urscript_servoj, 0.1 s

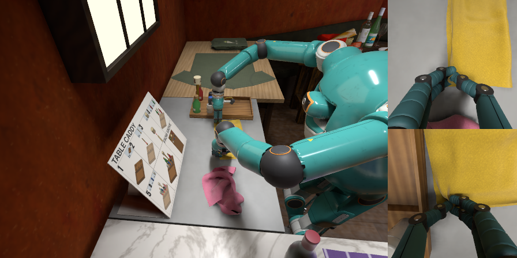R joints 78 62 -74 94 84 -77 -46, 498 -245 25, -1 1 -100, -10 100 1, 0, tips 0 -8 145, 12 3 147, -12 1 146. L joints 89 46 -89 96 -87 43 -109, 473 -3 25, 4 -47 -88, -99 -10 1, 0, tips 0 4 144, 12 -1 146, -12 -5 148. Torso joints 462. Base. Camera 484 718 711, 11 -78 -61, -99 -11 -4
servoj([1.3661, 1.0756, -1.2878, 1.6364, 1.4659, -1.3410, -0.8039]) # right
rq_move(255) # right
set_thumb([0.000, -0.008, 0.145]) # right
set_index([0.012, 0.003, 0.147]) # right
set_middle([-0.012, 0.001, 0.146]) # right
servoj([1.5553, 0.7959, -1.5483, 1.6763, -1.5228, 0.7576, -1.8969]) # left
rq_move(255) # left
set_thumb([0.000, 0.004, 0.144]) # left
set_index([0.012, -0.001, 0.146]) # left
set_middle([-0.012, -0.005, 0.148]) # left
set_torso([0.462])
set_base([0.000, 0.000, 0.0000])

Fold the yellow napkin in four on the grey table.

rq_move(199) # right
set_thumb([0.000, -0.026, 0.146]) # right
set_index([0.012, 0.023, 0.147]) # right
set_middle([-0.012, 0.022, 0.146]) # right
servoj([1.5557, 0.7964, -1.5485, 1.6771, -1.5230, 0.7577, -1.8964]) # left
rq_move(223) # left
set_thumb([0.000, 0.018, 0.145]) # left
set_index([0.012, -0.017, 0.147]) # left
set_middle([-0.012, -0.017, 0.146]) # left
